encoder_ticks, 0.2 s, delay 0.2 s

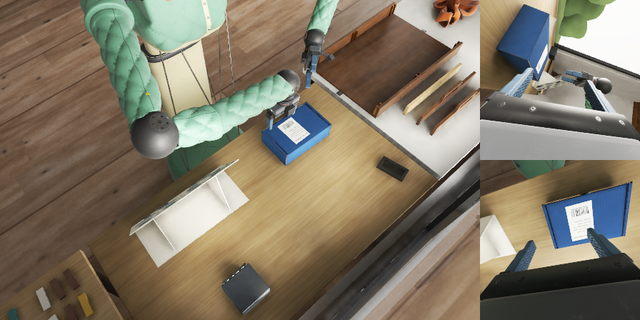R joints 85 16 -112 113 79 -69 97, 540 112 201, -7 0 -100, -3 100 0, 100. L joints 31 84 -98 123 -116 -44 75, 427 357 163, 71 -69 -10, 14 0 99, 100. Torso joints 902. Base. Camera 1163 -440 1333, -43 25 -87, 57 82 -5
3015,2229,769,3333,2951,1259,3155,100,2400,3007,935,3443,728,1545,2906,100,902,0,0,2048

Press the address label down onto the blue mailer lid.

3022,2238,773,3341,2956,1253,3152,100,2400,3007,935,3442,728,1545,2907,100,902,0,0,2048
